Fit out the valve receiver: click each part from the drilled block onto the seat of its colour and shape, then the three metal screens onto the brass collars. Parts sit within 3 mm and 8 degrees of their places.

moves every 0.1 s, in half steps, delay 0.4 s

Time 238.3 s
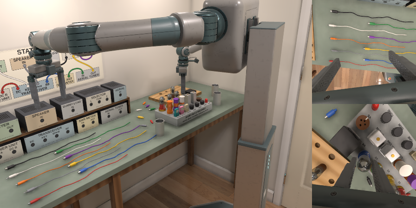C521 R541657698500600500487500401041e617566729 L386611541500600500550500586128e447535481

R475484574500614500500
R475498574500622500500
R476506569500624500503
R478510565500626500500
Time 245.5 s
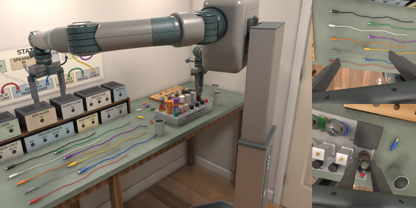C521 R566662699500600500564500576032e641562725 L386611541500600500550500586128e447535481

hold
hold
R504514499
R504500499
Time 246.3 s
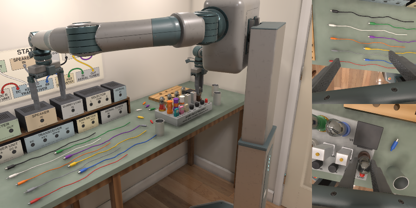C521 R566662699500600500564500576032e641562725 L386612541500600500550500586128e446535481

hold
hold
R501498499500500500500
hold
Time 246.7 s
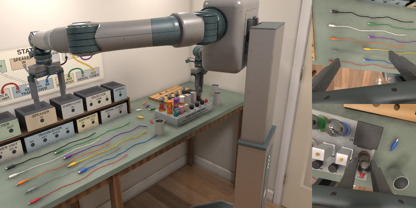C521 R566662699500600500564500576032e641562725 L386611541500600500550500586128e447535481

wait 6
R501498499500500500510
R501498499500500500509
hold
R501486499
R503468500
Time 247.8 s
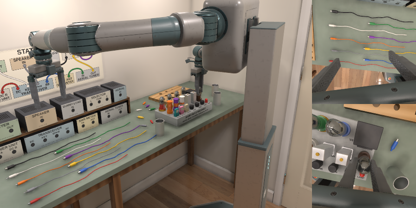C521 R566662699500600500564500577040e641562725 L386611541500600500550500586128e447535481

R501442499
R500418497
R489412480500498500500
R474420458500494500503
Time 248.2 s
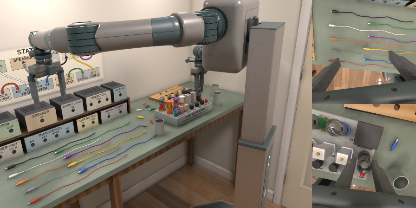C521 R566661699500600500564500577041e641562725 L386611541500600500550500586128e447535481

R452444430500490500500
R434470404500484500503
R422492389500480500500
R417506382500476500503
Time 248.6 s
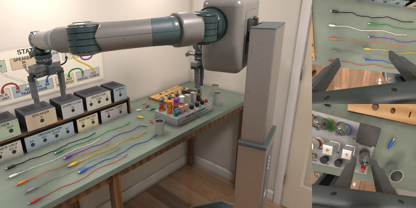C521 R565648697500600500564500577043e641557726 L386611541500600500550500586128e447535481

R417514379500474500500e351616480
R416516377500472500503
R416518377500470500500
R416518377500468500503
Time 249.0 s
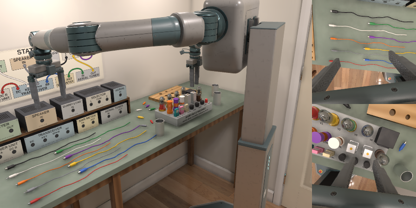C521 R554645682500600500556500583049e626571726 L386611541500600500550500586128e446535481

R416520377500468500500
R414520379500468500503e345566434
R416520377499468501500e344542436
R417518379499468501503e340516440
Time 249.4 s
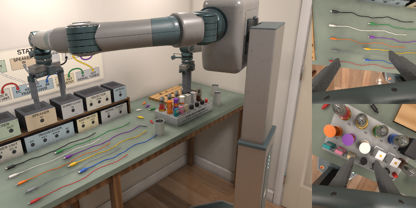C521 R540648663500600500542500591055e602588721 L386611541500600500550500586128e447535481

R417518379499468501500e345510434
R419518380500470500500e355512422
R419520380500472500500
R419520380499474501500
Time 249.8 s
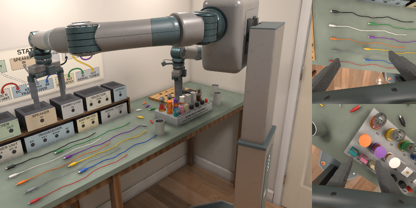C521 R529651646501600500528500596061e584596713 L386611541500600500550500586128e447535481

R422524386499476501500
R427530394499480501500
R442536414500486503500
R459542439500490503500
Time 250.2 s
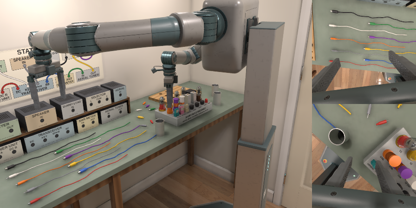C521 R514655625501600500511500599061e556599697 L386612541500600500550500586128e447534481

R477536463
R491524483
hold
hold
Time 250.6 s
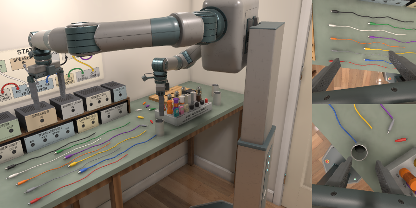C521 R503660611501600501502499600061e544603684 L386612541500600500550500586128e447534481

hold
hold
hold
hold
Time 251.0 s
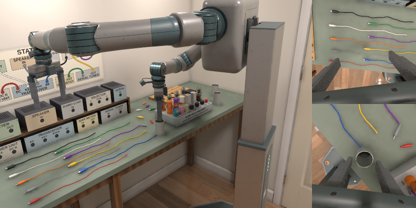C521 R502663609500600500500500600061e544604682 L386611541500600500550500586128e447534481

hold
R504498501
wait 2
R503500503
R501512501
R500526503
R500542503
R500552503
R500550503
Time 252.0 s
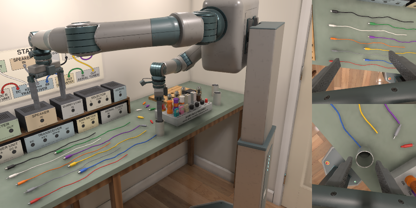C521 R502663609500600500500500600061e544604682 L386612541500600500550500586128e447534481

R501542501
R501526501e503504500
hold
hold
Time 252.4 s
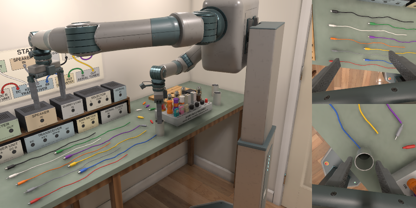C521 R501670609500600500500500600061e546606681 L386612541500600500550500586128e447534481

hold
R504500501
hold
hold
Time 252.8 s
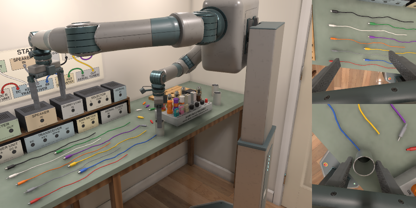C521 R501674609500600500500500600061e547607681 L386612541500600500550500586128e447535481

R503498500
R503498500500500500460
R503498500500500500460
R503498500500500500460
R503498500500500500490
R503488500500500500490
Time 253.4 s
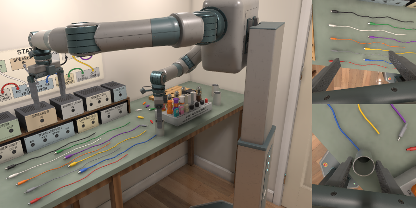C521 R501675609500600500500500600052e547607681 L386612541500600500550500586128e447535481

R501470501500500500490
R501444501
R501416501
R501390501e463454517
R501370504e441418529
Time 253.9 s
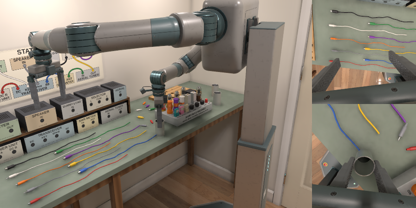C521 R501673609500600500500500600050e546607681 L386612541500600500550500586128e447535481

R504362518e434382550
R506364542e448370567
R510380575e475362588
R513404603e515382602
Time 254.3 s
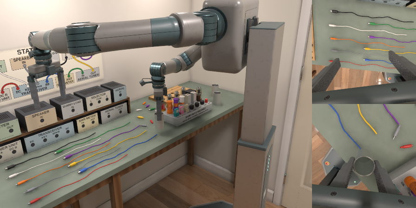C521 R501661609500600500500500600050e544604682 L386612541500600500550500586128e447535481

R513430626e549404607
R515456639e578434606
R514474646e594446601
R516486648500500500500
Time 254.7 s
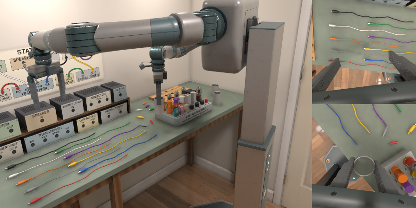C521 R502640618500600500500500600050e536581695 L386612541500600500550500586128e447535481

R514490646
R514492637
R512498619
R510506592
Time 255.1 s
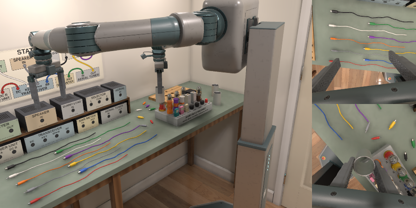C521 R503634640500600500500500600050e549571711 L386611541500600500550500586128e447534481

R509510562
R506510534
hold
hold
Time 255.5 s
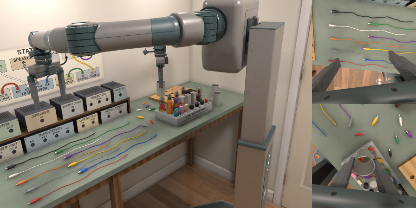C521 R505634658500600500500500600050e561567720 L386612541500600500550500586128e447535481

hold
hold
R504514501
R503532500
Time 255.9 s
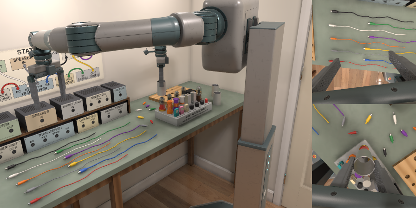C521 R505635664500600500500500600050e567566723 L386612541500600500550500586128e447535481

R503552500
R503566500
R503576500
R503578500
R503570500
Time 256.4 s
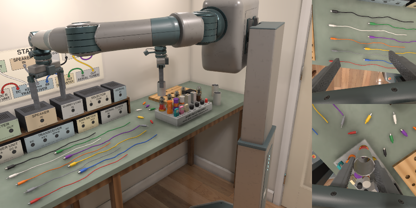C521 R505638664500600500500500600050e567568722 L386612541500600500550500586128e447535481

R503558500
R503544500
R501532501
R503524500
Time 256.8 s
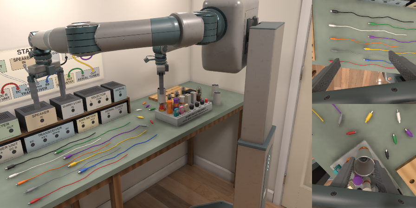C521 R505650664500600500500500600050e568575720 L386612541500600500550500586128e447535481

R503520500e496504496
R503520500
R503522503
R504524501
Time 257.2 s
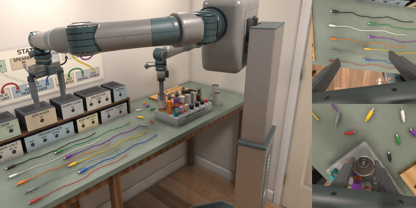C521 R505657664500600500500500600050e569578719 L386612541500600500550500586128e447535481

R503524500
R503528500
R501532501
R501534501
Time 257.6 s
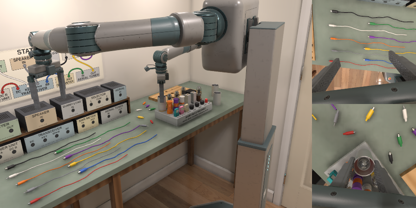C521 R505661664500600500500500600050e569579718 L386612541500600500550500586128e447534481

hold
hold
hold
hold
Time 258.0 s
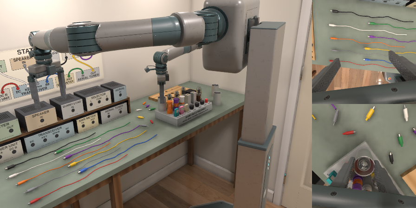C521 R505661663500600500500500600050e569579718 L386611540500600500550500586128e447534481

hold
R503512503
R503498503
R503496503
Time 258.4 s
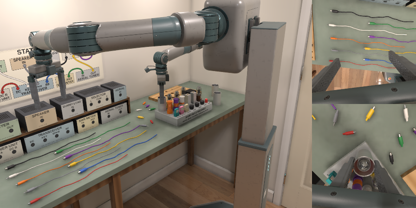C521 R505662663500600500500500600050e569579718 L386612541500600500550500586128e446535481

hold
hold
hold
R501494501
hold
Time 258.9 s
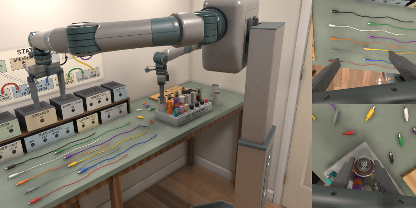C521 R505662663500600500500500600050e569579718 L386612541500600500550500586128e446535481

R503498500
hold
hold
hold
R504498501500500500510
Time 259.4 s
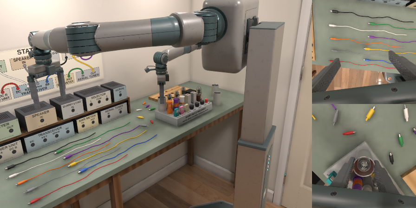C521 R505662663500600500500500600050e569579718 L386611541500600500550500586128e447534481

R504498501500500500509
hold
R503482500
R503460503
R516436510
R537420520
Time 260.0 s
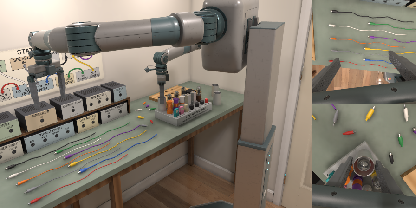C521 R506661664500600500500500600059e570579718 L386611541500600500550500586128e447534481

R568422536
R601436552
R623456566
R636476570
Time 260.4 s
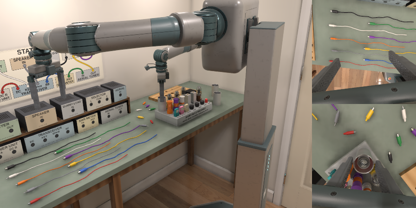C521 R506657664500600500500500600059e570577719 L386612541500600500550500586128e447534481

R640488571e652450534
R642494573
R642498573
R642500573500500497503
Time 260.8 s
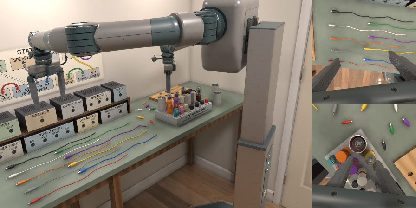C521 R521646672499600500500500600059e589569728 L386612541500600500550500586128e447534481

R642500573
R642500573
R642500573
R640500574
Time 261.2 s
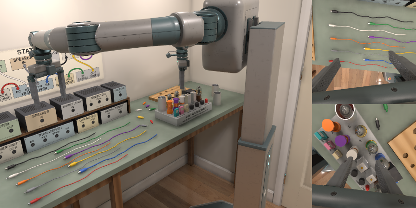C521 R540645682499600500500500600059e608562731 L386611541500600500550500586128e447534481

R640502574
R640506574
R638516571
R636528570
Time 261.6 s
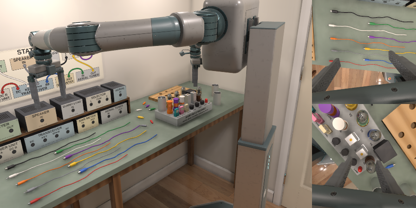C521 R564645695500600500500500600062e640548728 L386611541500600500550500586128e447534481

R618550560
R594572548
R561580529
R534576517
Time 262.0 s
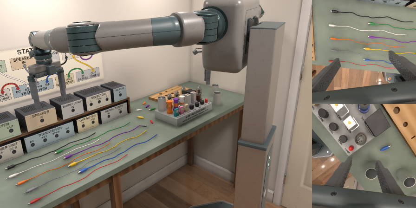C521 R585647707500600500500500600062e659535720 L386611541500600500550500586128e447534481

R517554506
R506530500
hold
hold
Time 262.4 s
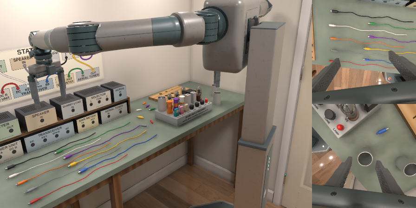C521 R599658714500600500500500600062e661534719 L386611541500600500550500586128e446535481

R501500499
hold
hold
R500510500
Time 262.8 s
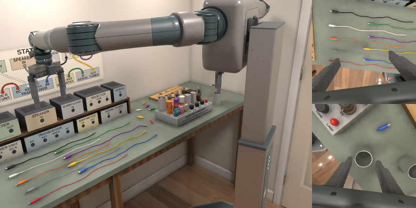C521 R600663714500600500500500600062e660535720 L386611541500600500550500586128e446534481

R501522499
R500540497
R499550499
R499552499
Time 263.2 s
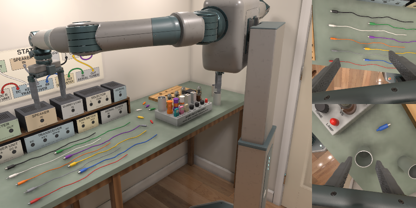C521 R600663715500600500500500600062e660536720 L386611541500600500550500586128e446534481

R501546499
R503530497
R501516499
hold
